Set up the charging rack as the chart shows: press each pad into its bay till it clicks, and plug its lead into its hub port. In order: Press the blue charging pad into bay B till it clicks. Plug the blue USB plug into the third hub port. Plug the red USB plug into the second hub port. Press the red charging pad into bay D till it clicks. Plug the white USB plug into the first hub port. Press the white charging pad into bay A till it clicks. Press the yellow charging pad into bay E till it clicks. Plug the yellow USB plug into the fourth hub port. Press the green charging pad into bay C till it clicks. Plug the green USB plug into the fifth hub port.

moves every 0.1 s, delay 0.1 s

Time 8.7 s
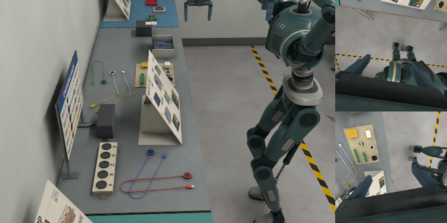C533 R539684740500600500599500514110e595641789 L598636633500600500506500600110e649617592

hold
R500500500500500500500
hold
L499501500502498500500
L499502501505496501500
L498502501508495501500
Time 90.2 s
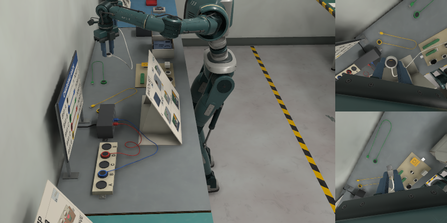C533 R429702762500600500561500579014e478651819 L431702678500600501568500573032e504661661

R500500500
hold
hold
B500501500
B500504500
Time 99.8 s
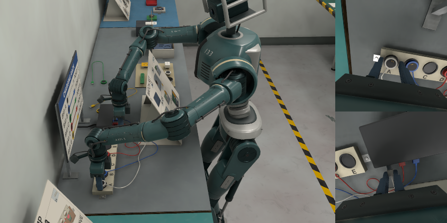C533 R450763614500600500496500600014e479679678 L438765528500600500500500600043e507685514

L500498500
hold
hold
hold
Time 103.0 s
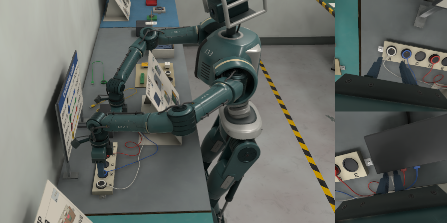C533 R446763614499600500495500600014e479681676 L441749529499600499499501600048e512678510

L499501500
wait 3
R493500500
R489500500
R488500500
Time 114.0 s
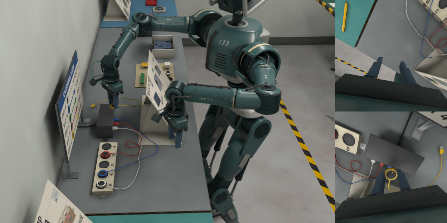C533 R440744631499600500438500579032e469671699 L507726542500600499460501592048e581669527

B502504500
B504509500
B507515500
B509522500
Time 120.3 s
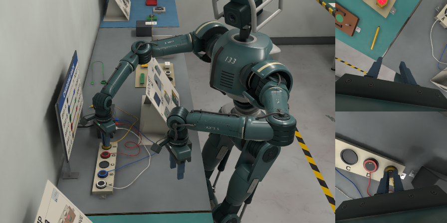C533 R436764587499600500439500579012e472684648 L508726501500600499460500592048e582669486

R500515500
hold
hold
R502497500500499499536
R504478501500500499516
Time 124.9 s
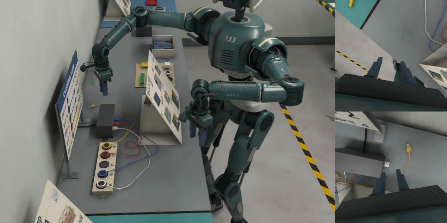C533 R424745661500600500454500589028e467672721 L528726545500600499448500585048e603669540

R469509528
R475507523e500506498
R486504513e500502498
Re500500499
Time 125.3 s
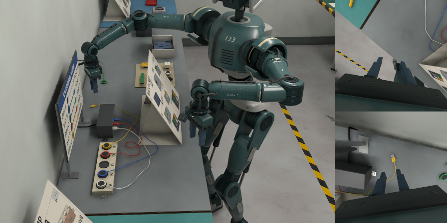C533 R411748673501600500454501589028e466676721 L528726545500600499448501585048e603669540

hold
R500500500
hold
hold
R499517500
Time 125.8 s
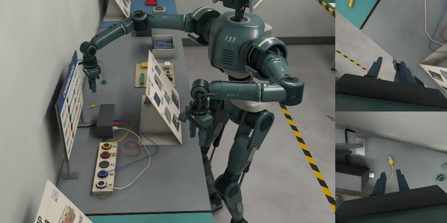C533 R410749674500600500454500589028e466676721 L528726545500600499448501585048e603669540

R497535500501498501500
R497543499
R499541499500499500500
R500531500
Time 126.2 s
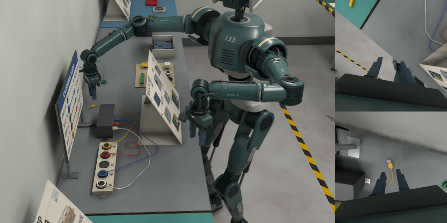C533 R409761674500600501452499588028e466683717 L528726545500600499448501585048e603669540

R499520500
R500513500
R500510500
R499505500
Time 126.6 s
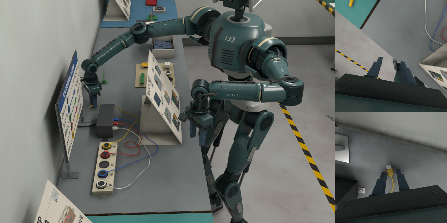C533 R409772674500600500452500588028e467690714 L528726545500600499448501585048e603669540

R500503500
hold
hold
R500501499
R501500499500499500472
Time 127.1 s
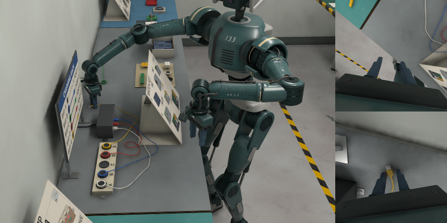C533 R409772674500600501452499588028e467690713 L528726545500600499448500585048e603669540

hold
hold
R500499500
R500497500e499493499
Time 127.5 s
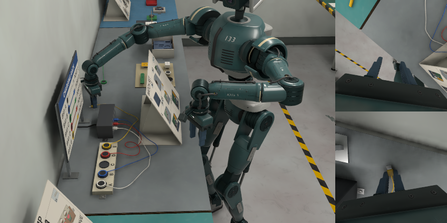C533 R409772673500600501451499587014e467690714 L528726545500600499448501585048e603669540

R500483500e498486505
R501468499500501500500e499480512
R507460497500503500500e500476518
R516459493500506500500e500473519 Le499500500
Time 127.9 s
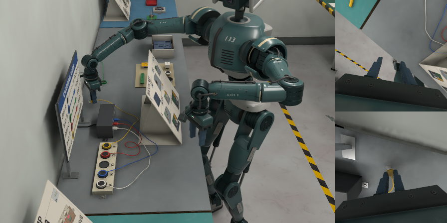C533 R410763673499600501452499588014e466685716 L528726545500600499448500585048e603669540

R530466487500511499500e502473519
R542474481500515499500
R545484474500516499500
R544492468500516499500
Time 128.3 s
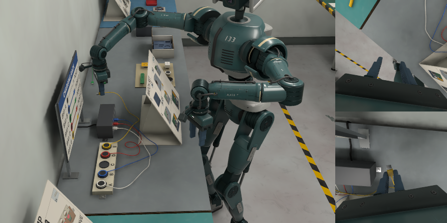C533 R424749667499600501469499595014e467673725 L528726545500600499448501585048e603669540

R540499462500514499500
R535504458499511499500e498497474
R532508458499510500500e499497470
R529511461500509500500
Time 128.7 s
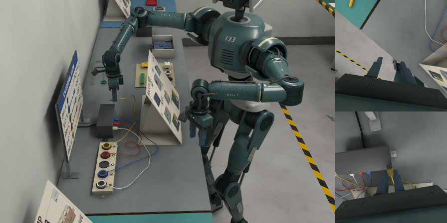C533 R441749650500600500488500599014e467671718 L528726545500600499448501585048e603669540

R520518472500506500500
R510525483499504500500
R503528494
R500525499
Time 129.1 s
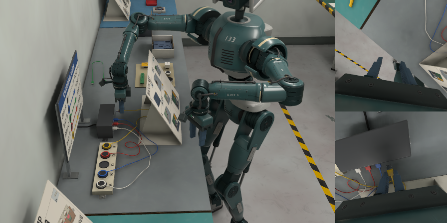C533 R449758639500600500497500600014e467674707 L528726545500600499448501585048e603669540

R499515500500500500500
hold
hold
hold
hold
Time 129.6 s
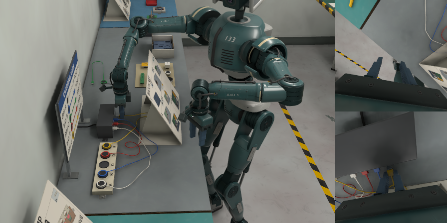C533 R449763639500600500497500600014e467678706 L528726545500600499448501585048e603669540

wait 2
R497500501500499500500
R494500501500498501500
R494501500
R495500500
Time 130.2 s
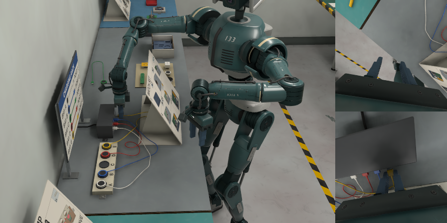C533 R447763639499600500495500600014e467678706 L528726545500600499448501585048e603669540

R497500500
R498500501
R498500500
R498501498
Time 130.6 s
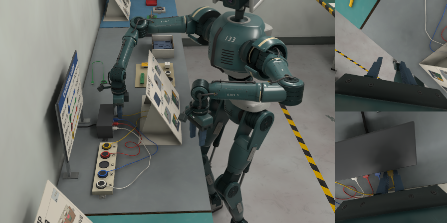C533 R446763639499600500495500600014e467678705 L528726545500600499448500585048e603669540

R498501499
R497500500
hold
hold
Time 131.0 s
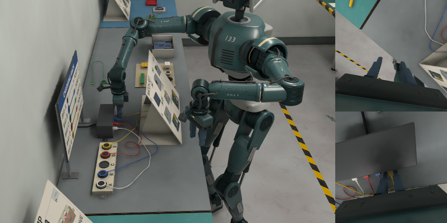C533 R446763639499600500495500600014e467679705 L528726545500600499448500585048e603669540

hold
R493500500
R489500500
R488500500
R487501500
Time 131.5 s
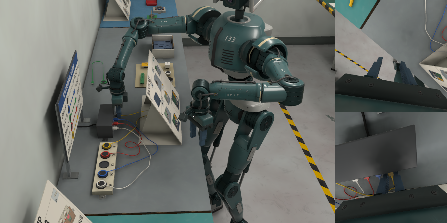C533 R445763639500600501495500600014e467679705 L529726545500600499448500585048e604669540

hold
R493501500
hold
hold
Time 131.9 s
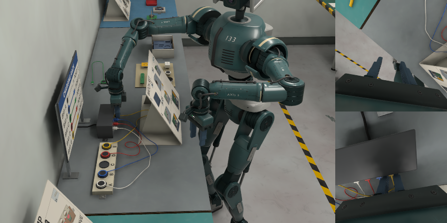C533 R443763639500600501495499600014e467680704 L529726545500600499448500585048e604669540

R497501500e500495501
R501501500
R502501500
hold
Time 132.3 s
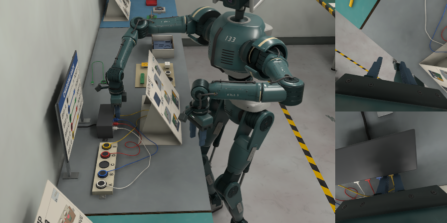C533 R443763639499600500495500600014e467678704 L528726545500600499448500585048e603669540

hold
R502500500500500499510
hold
hold
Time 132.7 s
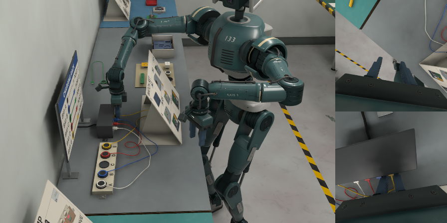C533 R444763639499600500495500600020e467678705 L528726545500600499448501585048e603669540

hold
R500498501
R503484501
R506468501500500499524
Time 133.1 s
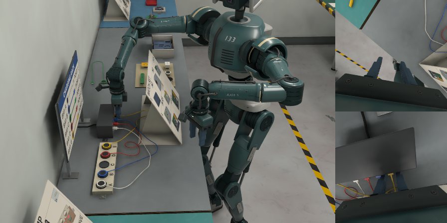C533 R444762639499600500495500600024e467678705 L528726545500600499448501585048e603669540

R506460506500498499500
R503461516500495500500e501476523
R496474533500490500500
R490488549500486499500
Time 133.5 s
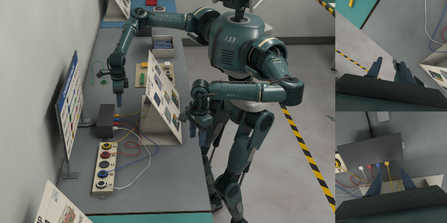C533 R446746644499600500490500599048e467669712 L528726545500600499448500585048e603669540

R485496556500482500500
R482499557501479500500e508500546
R481502556501476500500e510502542
R481504555500473500500e512505540
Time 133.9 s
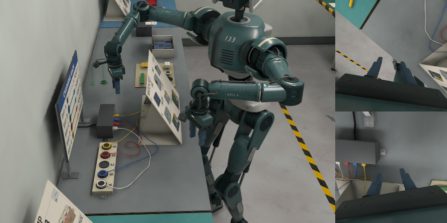C533 R439744669500600500462500592048e469668733 L528726545500600499448500585048e603669540

R480505555501471500500e512506534
R478504556501470501500e514507533
R478504555500469501500e513507528
R478505555500470500500e513505524
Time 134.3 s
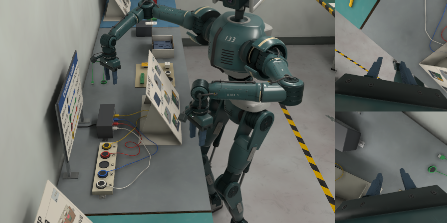C533 R430746694500600500425500567048e475671749 L528726545500600499448500585048e603669540

R478505555501470500500
R479505555501469501500
R479504554501470501500
R480504552501471501500
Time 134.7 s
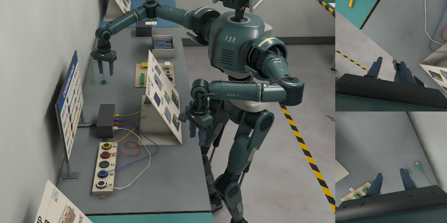C533 R420748718500600500403500526048e480674759 L528726545500600499448500585048e604669540

R483504543500475501500
R487503533500481500500
R493501517501490500500
hold
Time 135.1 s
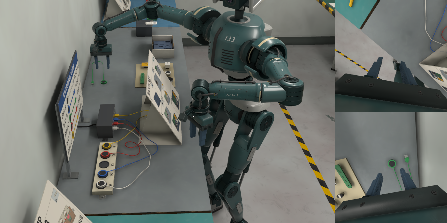C533 R414749735501600500400501493048e482676761 L528726545500600499448501585048e603669540

hold
R500500500
hold
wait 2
R499517498
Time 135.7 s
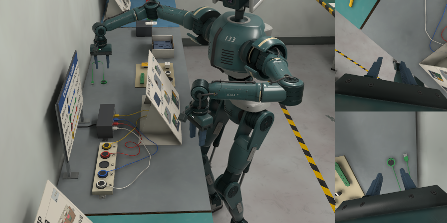C533 R413749736500600500400500493048e482676761 L528726545500600499448501585048e603669540

R499534497e494507492
R499542497e492509488
R499539498499500501500e492511489
R500530499
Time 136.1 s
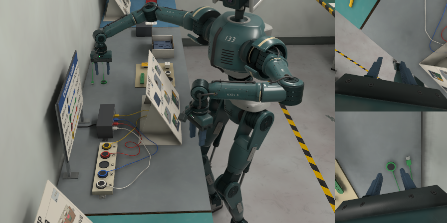C533 R413761735500600500400500492048e479679758 L528726545500600499448501585048e603669540

R500519500
R500513500
R500509500
R500505500
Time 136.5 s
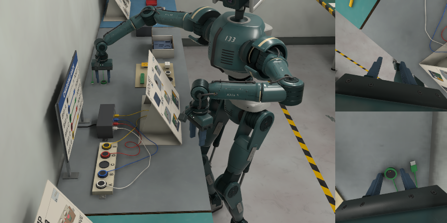C533 R413772734500600499400499492048e478683755 L528726545500600499448501585048e603669540

hold
hold
R500499499
R500496498500500500460
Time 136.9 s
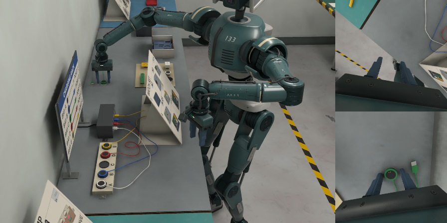C533 R413772734500600500400500492048e478683755 L528726545500600499448500585048e603669540

R500496498500500500460
R500498499500500500460
R500499500500500500463
hold
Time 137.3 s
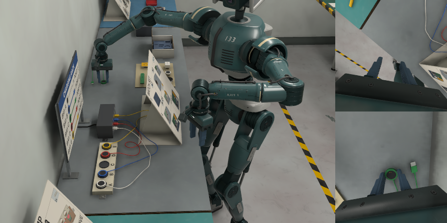C533 R413771734500600500400500492033e478683755 L528726545500600499448500585048e603669540

hold
R500497500
R500483500
R501467499
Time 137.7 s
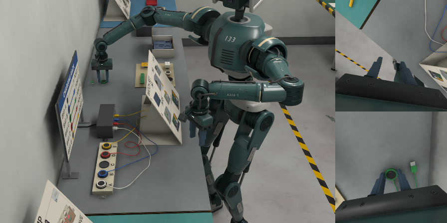C533 R413769734500600500400500492032e478682755 L528726545500600499448501585048e603669540

R507460491500505500500
R514463479500511500500e509485511
R523475465500517499500e506488507
R530486454500523499500e502492502
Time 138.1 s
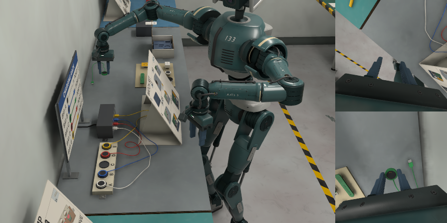C533 R417753727499600500400499504032e482677761 L528726545500600499448501585048e603668540

R532492450500525499500
R531493447499526499500
R528494446499525499500
R525496445499525499500e485492476
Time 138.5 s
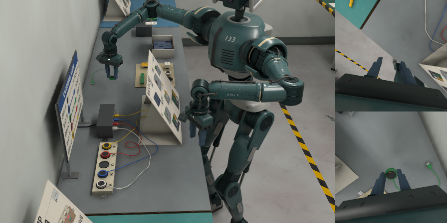C533 R431749705499600500409499541032e481674760 L528726545500600499448501585048e603669540

R520496444499524499500
R516496445500522499500
R513498444500522500500
R510499444499521500500
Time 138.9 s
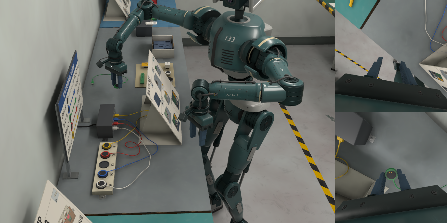C533 R440748680500600501428499570032e474671747 L528726545500600499448501585048e603669540

R508498443499520500500e487495454
R508498443499520499500e489495449
R508497444499520500500
R508498446500520500500
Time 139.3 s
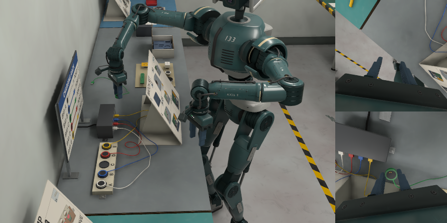C533 R443747655500600500453500589032e467669726 L528726545500600499448501585048e603669540

R507498454500517500500
R506499465499513500500
R503499481499507500500
hold
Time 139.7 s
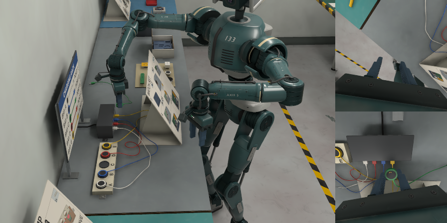C533 R446746637500600500475500597032e467671708 L528726545500600499448501585048e603669540

hold
hold
R500500500
B500501500
B502503500
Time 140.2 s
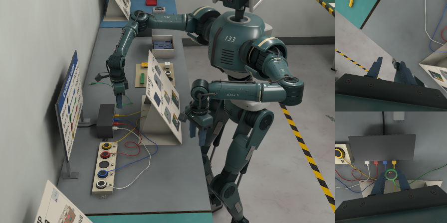C533 R446746636500600500476500597032e467671706 L528726545500600499448501585048e603669540

B504507500
B507512500
B509516500
B511520500
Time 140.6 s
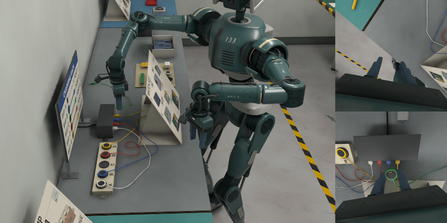C533 R446746632500600500476500597032e467671703 L528726540500600499448501585048e604669537

B513524501
B515527501
B517530500
B518532500
